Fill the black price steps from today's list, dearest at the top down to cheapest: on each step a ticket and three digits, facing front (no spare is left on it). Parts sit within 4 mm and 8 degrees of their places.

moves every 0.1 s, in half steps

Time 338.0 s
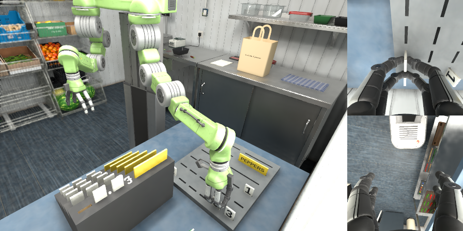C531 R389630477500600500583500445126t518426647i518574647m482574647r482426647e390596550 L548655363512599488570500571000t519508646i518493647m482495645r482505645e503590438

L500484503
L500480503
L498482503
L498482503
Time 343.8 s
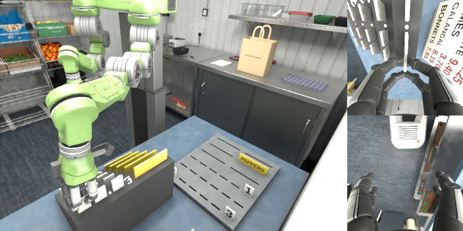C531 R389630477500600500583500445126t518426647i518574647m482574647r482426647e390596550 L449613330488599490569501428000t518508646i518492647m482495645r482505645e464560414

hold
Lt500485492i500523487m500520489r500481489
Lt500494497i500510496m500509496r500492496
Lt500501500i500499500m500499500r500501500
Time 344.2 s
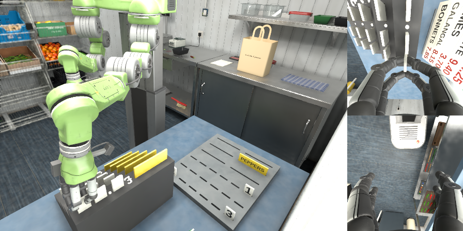C531 R388630477500600500583500445126t518426647i518574647m482574647r482426647e390596550 L449613330488599489569501428001t518509646i518492647m482495646r482506645e464560414

Lt500501500
Lt500501500i500498500m500498500r500501500
Lt500502500i500498500m500498500r500502500
Lt500502500i500498500m500498500
Lt500502500
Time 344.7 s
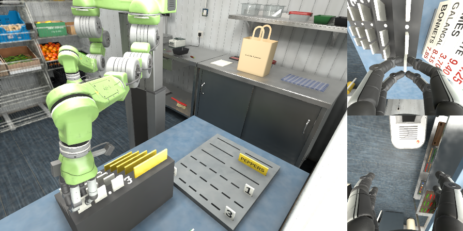C531 R388630477500600500583500445126t518426647i518574647m482574647r482426647e390596550 L449613330488599489569501428007t518512646i518489647m482492646r482509646e464560414

Lt500501500i500497499m500496500r500503500
Li500498499
Lm500496501r500503501
L499494504t500502500i500498500m500496501r500504501
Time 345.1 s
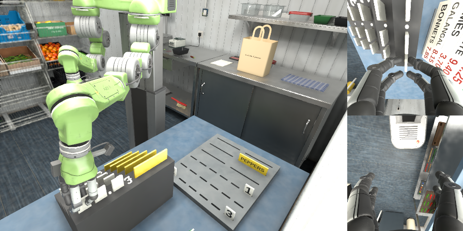C531 R389630477500600500583500445126t518426647i518574647m482574647r482426647e390596550 L449613330488599489569501428010t518513646i518487646m482489646r482511646e464560414

L498488506
L497468508t500503500i500497500m500497500r500504500
L494448511i500498500r500502500
L482438529t500507500i500493500m500493500r500507500e491494511
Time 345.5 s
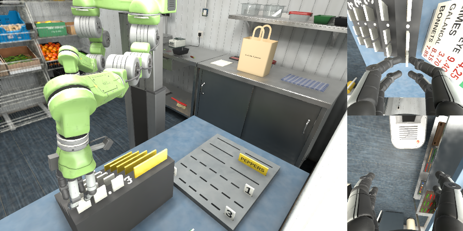C531 R389630477500600500583500445126t518426647i518574647m482574647r482426647e390596550 L449608331488599489569500428015t518515646i518485646m482485647r482515646e464557414

L466444552t500511500i500489500m500488500r500512500e483514528
L450468573t500516500i500484500m500484500r500516500
L440490585t500517500i500482500m500482500r500518500
L436510590t500517500i500482500m500481500r500518500
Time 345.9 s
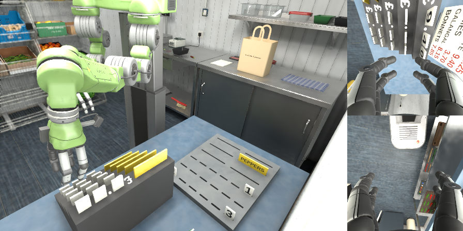C531 R388630478500600500583500445126t518426647i518574647m482574647r482426647e390596550 L439600344488599488570500428045t518531647i518470647m482470647r482530647e460563424

L436520590i500487500
L436524590m500492500
L439526590
L437526588
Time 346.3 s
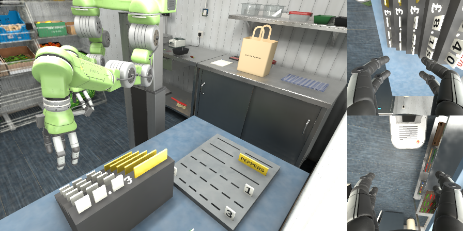C531 R388630477500600500583500445126t518426647i518574647m482574647r482426647e390596550 L426605362488599488570500428069t518542647i518458647m482457647r482542647e455571438

L436528590
L435526589
L436524587
L436520587e484532549
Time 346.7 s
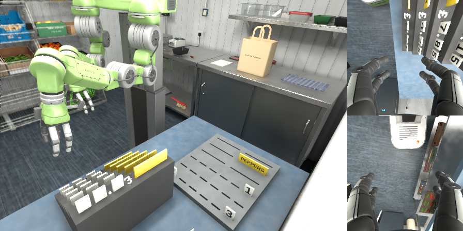C531 R388630478500600500583500445126t518426647i518574647m482574647r482426647e390596549 L412610380488599488570500428069t518542647i518457647m482457647r482542647e452577451

L436518590e482538545
L442514582e485532539
L448510571e488516534
L467506545e494504521
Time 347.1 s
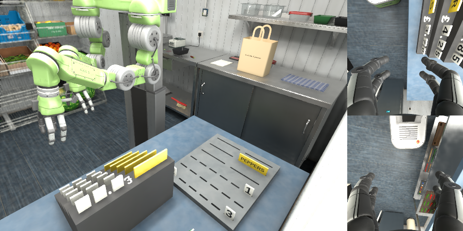C531 R388630478500600500583500445126t518426647i518574647m482574647r482426647e390596549 L400613396488599488570500428069t518542647i518457647m482457647r482542647e449583460

L488502518e497500508
L499500504e500500500
Le501500498
hold
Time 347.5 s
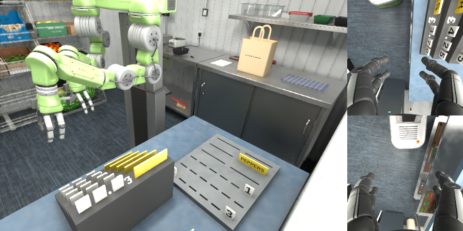C531 R388630478500600500583500445126t518426647i518574647m482574647r482426647e390596549 L398613398488599489569500428069t518542647i518457647m482457647r482542647e448583461

hold
hold
L503500502
hold
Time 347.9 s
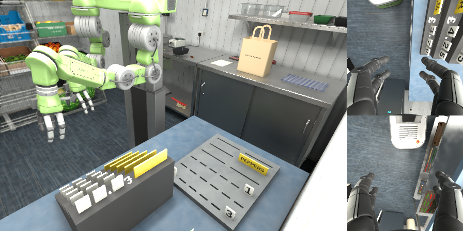C531 R388630478500600500583500445126t518426647i518574647m482574647r482426647e390596549 L398614398488599489569500428069t518542647i518457647m482457647r482542647e448583461

hold
hold
hold
hold
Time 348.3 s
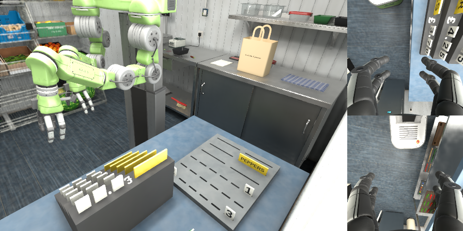C531 R388630478500600500583500445126t518426647i518574647m482574647r482426647e390596549 L398614398488599489569500428069t518542647i518457647m482457647r482542647e449583461

done
